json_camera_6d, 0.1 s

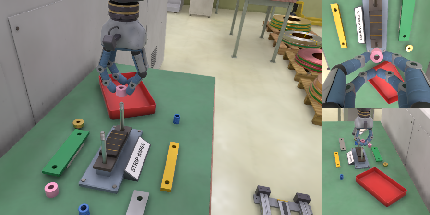R -85 -54 584, -7 84 54, -98 -16 12, 20, tips 19 -16 147, 18 19 147, -18 7 143, -18 -7 143. Base. Camera 433, 6 -84 -54
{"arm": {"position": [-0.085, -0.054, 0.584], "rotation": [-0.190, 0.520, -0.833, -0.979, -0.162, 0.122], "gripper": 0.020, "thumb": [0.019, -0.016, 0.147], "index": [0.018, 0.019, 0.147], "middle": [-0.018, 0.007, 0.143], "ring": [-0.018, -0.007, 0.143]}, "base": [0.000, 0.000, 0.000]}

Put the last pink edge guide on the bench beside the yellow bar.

{"arm": {"position": [-0.055, -0.075, 0.579], "rotation": [-0.190, 0.519, -0.834, -0.979, -0.160, 0.124], "gripper": 0.004, "thumb": [0.019, -0.009, 0.144], "index": [0.018, 0.008, 0.143], "middle": [-0.018, 0.007, 0.143], "ring": [-0.018, -0.008, 0.143]}, "base": [0.000, 0.000, 0.000]}
